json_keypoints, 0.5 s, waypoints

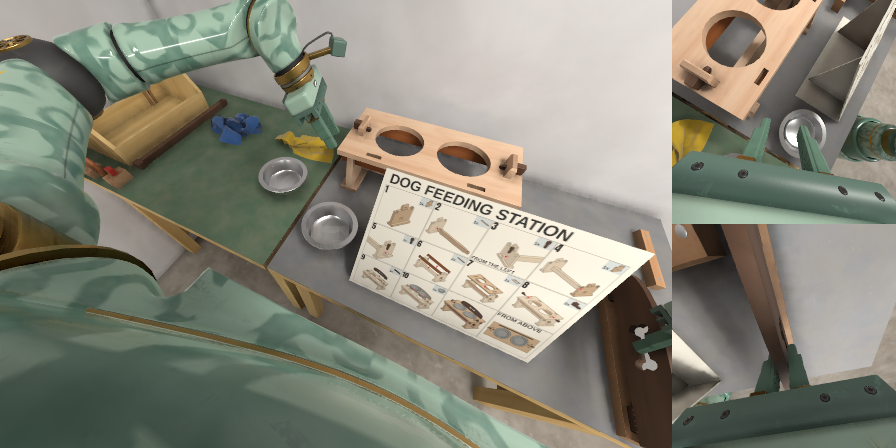R 414 -514 70, -27 0 -96, 0 -100 0, 12. L 504 220 263, 14 -45 -88, -94 -33 2, 38. Base. Camera 125 30 572, 48 23 -84, 43 -90 0
{"right": {"points": [446.6, -513.8, 185.5, 414.5, -497.8, 69.9, 414.4, -529.6, 69.9]}, "left": {"points": [486.8, 274.3, 368.3, 476.7, 210.5, 263.1, 531.1, 229.9, 262.0]}, "base": [0.0, 0.0, 0.000]}

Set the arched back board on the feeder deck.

{"right": {"points": [471.5, -444.4, 368.3, 443.8, -424.3, 252.8, 437.0, -443.6, 252.9]}, "left": {"points": [478.1, 294.5, 369.1, 467.9, 230.7, 263.9, 522.4, 250.1, 262.8]}, "base": [-0.1, 0.0, 0.000]}
